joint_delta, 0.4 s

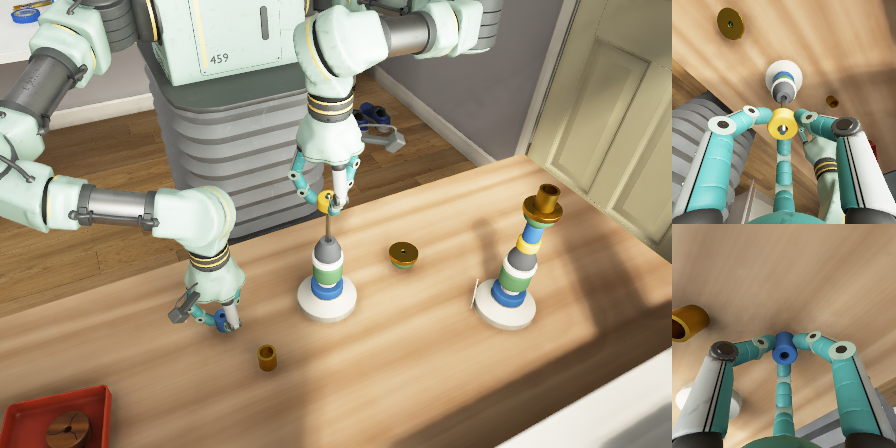R joints 77 40 -99 108 -133 92 34, 452 -188 26, 0 0 -100, -99 -15 0, 22, tips 0 -18 146, 17 10 146, -16 9 146. L joints 97 13 -86 94 -123 117 33, 476 1 243, 0 0 -100, 99 -15 0, 30, tips 0 21 147, 21 -12 146, -20 -12 146. Torso joints 365. Camera 991 -264 724, -65 35 -68, 46 89 2

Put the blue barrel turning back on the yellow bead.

R500500500500500500500485t500507497i491495496m509495496 L435506479517460448537485t500492497i491507496m509506496
